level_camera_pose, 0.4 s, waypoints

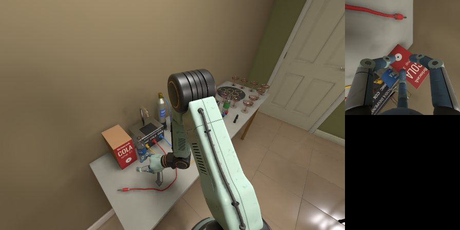R -162 649 385, -82 55 16, -52 -83 19, 36, tips 0 -26 146, 23 13 146, -23 13 146. Base. Head -38 38. Camera 771, 0 62 79, 100 0 0
R459662346418555516448417519036t500500500i500500500m500500500 B500500500 E500500

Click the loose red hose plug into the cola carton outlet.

R454671336418557502456435562036
